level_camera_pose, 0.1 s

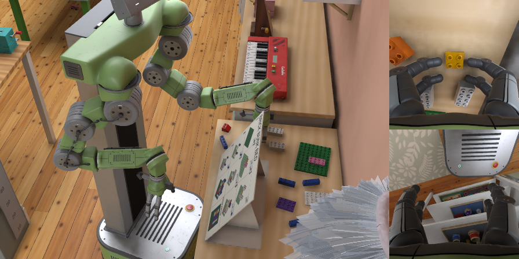R -162 1461 1155, 0 100 0, 40 0 92, 126, tips 18 -74 147, 18 74 147, -18 74 147, -18 -74 147. L 250 1389 1449, 0 100 0, 14 0 99, 41, tips 18 29 131, 18 -28 130, -18 -29 130, -18 29 130. Base. Camera 2109, -1 68 73, 100 2 0
R460865539500600500540500592126t500500500i500500500m500500500r500500500 L563847612500600500514500599041t500500500i500500500m500500500r500500500 B500500500

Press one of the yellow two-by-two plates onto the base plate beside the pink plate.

R459865539 L563848612500600500513500599041i500501500
